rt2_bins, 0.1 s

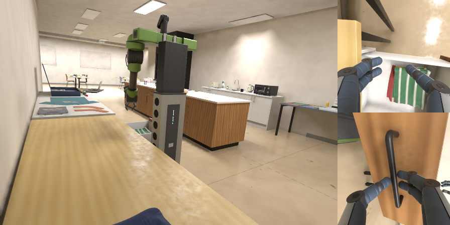R 334 -268 691, 11 92 -38, 5 38 93, 12, tips 0 -14 144, 12 15 145, -12 16 145. L 577 18 883, 15 13 -98, -6 -99 -14, 46, tips 0 32 146, 12 -31 147, -12 -31 147. Base. Camera -1294 899 1309, 78 -59 -21, -59 -80 7

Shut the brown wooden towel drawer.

0 128 128 128 128 128 128 236 128 130 128 128 127 128 128 127 128 128 128 128 128 128 128 162 128 128 128 128 128 128 128 128 128 128 128 128
